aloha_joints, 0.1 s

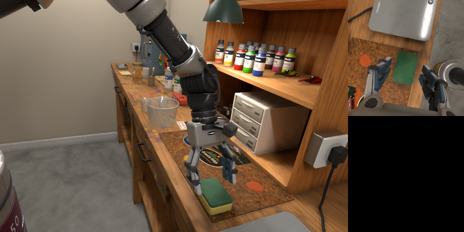R joints -7 53 84 -28 43 -61, 606 -15 62, 10 -32 -94, -99 0 -10, 84. Torso joints 151. Camera 338 -399 432, 33 85 -40, 94 -34 6
[-0.120, 0.918, 1.469, -0.496, 0.754, -1.070, 0.70, 0.151]

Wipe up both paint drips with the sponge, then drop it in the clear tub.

[-0.107, 0.964, 1.454, -0.514, 0.722, -1.058, 0.62, 0.151]
